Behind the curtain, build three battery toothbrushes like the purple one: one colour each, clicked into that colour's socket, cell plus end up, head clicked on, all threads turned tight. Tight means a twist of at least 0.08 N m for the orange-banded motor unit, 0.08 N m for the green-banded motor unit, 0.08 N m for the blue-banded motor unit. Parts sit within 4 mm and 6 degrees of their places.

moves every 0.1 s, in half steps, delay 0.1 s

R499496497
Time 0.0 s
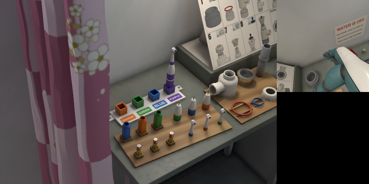C541 R652727580494564576600508502096t515488623i521606624m504606625r487607622l472604602e682708484

R498496499
R496496499502498501500
R489494502504494501500
R482490505507492500500
R477488509507488500500
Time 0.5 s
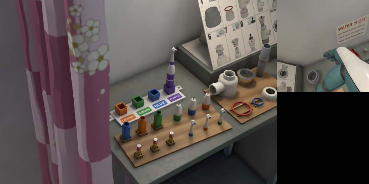C541 R651727580491563577600508504096t515488623i521606624m504606625r487607622l472604602e682708484

R469486510512484501500
R463482511513480502500
R456480511516476501500
R447474510517472500500
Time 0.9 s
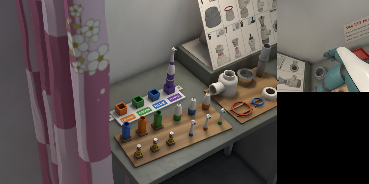C541 R644724583482557580598508517096t515488623i521606624m504606625r487607622l472604602e681709483

R439474507520470499500
R431468506523466498500
R424466502524462497500
R418462496524460497500
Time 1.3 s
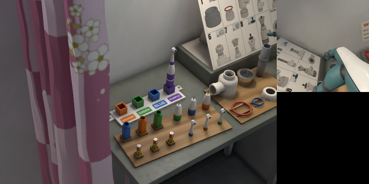C541 R631718586465546582592502539096t515488623i521606624m504606625r487607622l472604602e679711481

R412462487527456496500
R405460479528454495500
R399460468528452490500
R395462455528450490500
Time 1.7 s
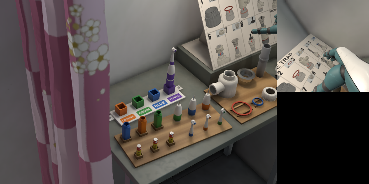C541 R611711583442533574576490564096t515488623i521606624m504606625r487607622l472604602e677714479

R393466444529448489500
R393470433529446486500
R396476422530444484500
R395482409531444482500
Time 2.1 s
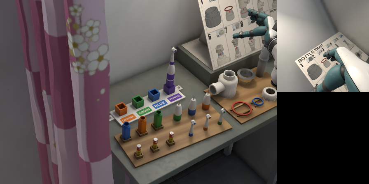C541 R589704571421527555547469582096t515488623i521606624m504606625r487607622l472604602e674716475

R401488399532444478500
R406484388538442473500
R418478379550442466500
R430478371560444458500
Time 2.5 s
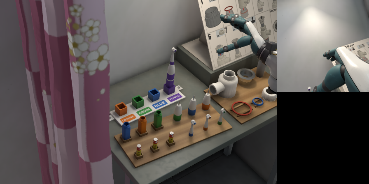C541 R568702551410532529506443582096t515488623i521606624m504606625r487607622l472604602e672719472

R446488369566446453500
R461504375567448451500
R475522384566452448500
R485536393564454449500
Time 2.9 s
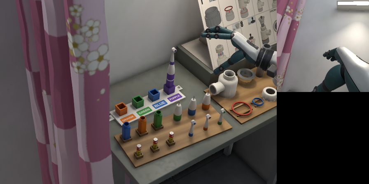C541 R558703525416552515459420544096t515488623i521606624m504606625r487607622l472604602e675718473

R497550408561458449500
R509558426557462452500
R520562441554466452500
R527560456550470452500
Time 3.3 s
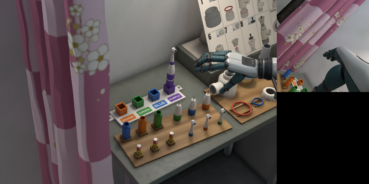C541 R558715509433572521426433496096t515488623i521606624m504606625r487607622l472604602e677717474

R533558469546474454500
R535554480541478458500
R537548489536482461500
R535540495531486465500
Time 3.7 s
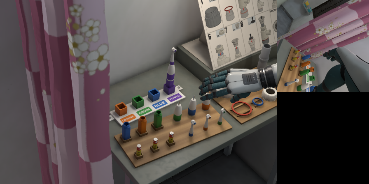C541 R566727504453581535413464466096t515488623i521606624m504606625r487607622l472604602e680715475

R533532501526488469500
R529528503521490473500
R527520504517492478500
R519514503514494483500
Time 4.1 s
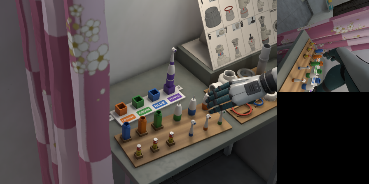C541 R573735505468583546411490455096t515488623i521606624m504606625r487607622l472604602e681714476

R515508503511498488500
R507504500507498493500
hold
hold
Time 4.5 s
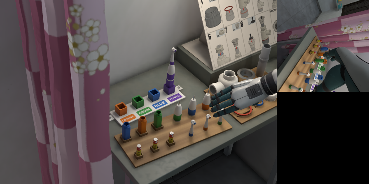C541 R576737505473582551412500453096t515488623i521606624m504606625r487607622l472604602e682714477

hold
hold
hold
R498494496
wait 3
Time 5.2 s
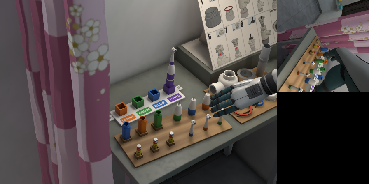C541 R576736505473582551412500453096t515488623i521606624m504606625r487607622l472604602e682714477

B502501500
B508504500
B517508500
B526512500
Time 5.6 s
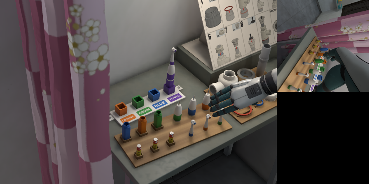C541 R575736505472582551412500453096t515488623i521606624m504606625r487607622l472604602e680714477

B534516500
B542520501
B546522501
B548523500
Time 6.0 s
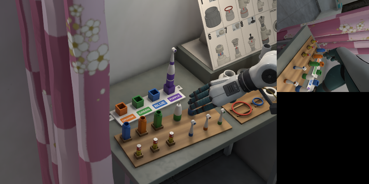C541 R557736508472582551412500453096t515488623i521606624m504606625r487607622l472604602e665715479

B548522500
B547522500
B543520501
B539518500
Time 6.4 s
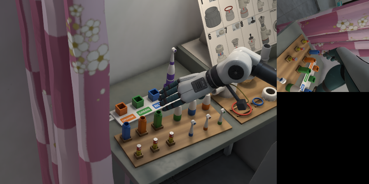C541 R535736511473582551412500453096t515488623i521606624m504606625r487607622l472604602e644714482

B532515500
B523511500
B513506501
hold
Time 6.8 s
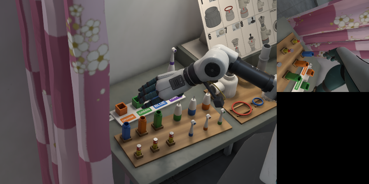C541 R521736513473582551412500453096t515488623i521606624m504606625r487607622l472604602e629714485

hold
hold
hold
hold
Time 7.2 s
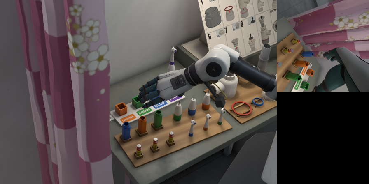C541 R522736513472582551412500452096t515488623i521606624m504606625r487607622l472604602e628714485

hold
hold
hold
hold
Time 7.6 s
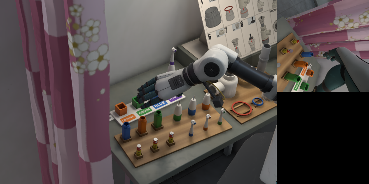C541 R521736513473582551412500452096t515488623i521606624m504606625r487607622l472604602e627714485

hold
hold
hold
Ri501500500m501500500r500484501l500495502
Ri502500500r500456492l502471507
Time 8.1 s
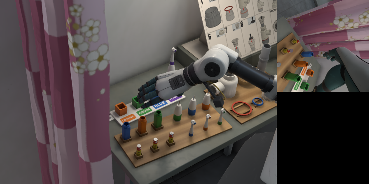C541 R521736513472582551412500452096t515488623i521606624m504606625r487607622l472604602e627714485

Ri502500500m502500500r502438465l506442491
Rr503454448l507443463
Rl505469455
Rl501494468
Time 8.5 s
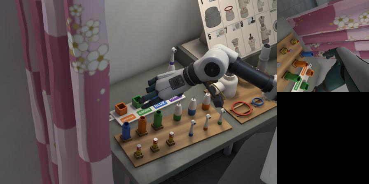C541 R521736513472582551412500452096t515488623i523606624m506606625r489542588l478545593e627714485

Rl500500490
Rt500503501i500496501m500496500r500500496l500500495
R493504496t500512501i500485501m500488500
R487510491m500488500
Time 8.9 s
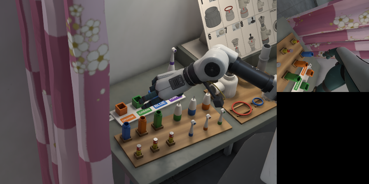C541 R521736513472582551412500452096t515488623i523604625m506605625r490540569l479538562e627714485

R483516489t500512500i501489500m500488500
R485518487t500511500i501489500m500488500
R488522489502500501500t500513500i500488500m500488500
R490522490t500513500i500489500m500488500
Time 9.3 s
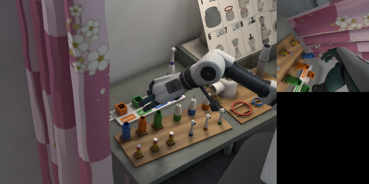C541 R519740511473582551412500452069t515504624i524587626m506589625r490540567l478539559e624717481

R488522492t500511500m500488500
R488524492t500509500i500495500m500495500
R490524493t500502500i500495500m500495500
R491524492t500503500
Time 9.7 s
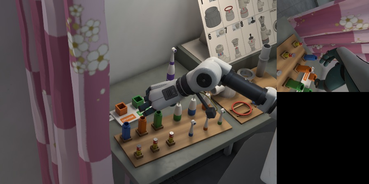C541 R517745510472581551412500452042t515518624i524576626m506575625r490540567l478539559e622720477

R490522493503500499500t500507499i500495499m500495499r500501499
R490524493t500501500i500499500m500499500
R491524496t500499500i500501500
R489524498t500498500
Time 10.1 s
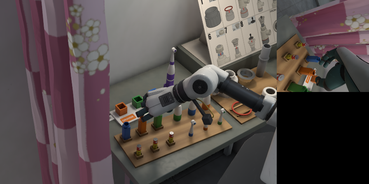C541 R515750509472581552412500452033t515523624i524570625m506571625r490540566l478539559e620722473

R490522500
R491520503502498501500
R493514503
hold
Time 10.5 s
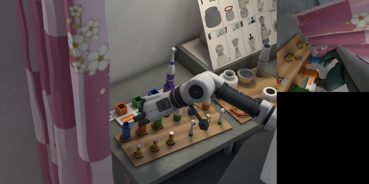C541 R513755510472581552412500452036t515521624i524572625m506572625r490540566l478539559e618723470

hold
hold
R496510507
R492524516
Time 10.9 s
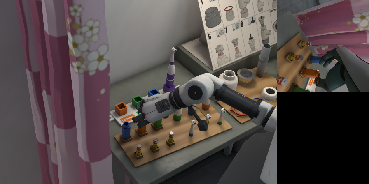C541 R512756510471580552412500452036t515521624i524572625m506572625r490540566l478539559e618723470

R488530521
R488526518499502502500
R491522513
R493518510500500500500
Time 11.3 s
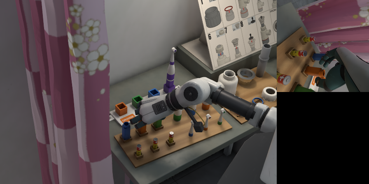C541 R510762514472581552412500452036t515521624i524572625m506572625r490540566l478539559e615723471

hold
R497500501
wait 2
Rt500504500i500495500m500495500
hold
